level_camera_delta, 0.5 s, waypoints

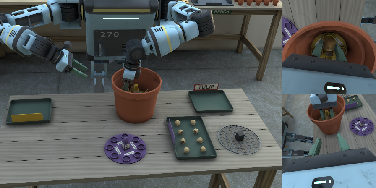R -203 794 1270, 80 59 10, 13 0 -99, 53. L -23 887 1291, -18 98 1, 10 0 99, 39. Base. Camera 1780, 3 58 82, 100 -5 0

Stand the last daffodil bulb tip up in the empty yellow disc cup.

R500500500500500500500 L499527500502500500497 B500500500
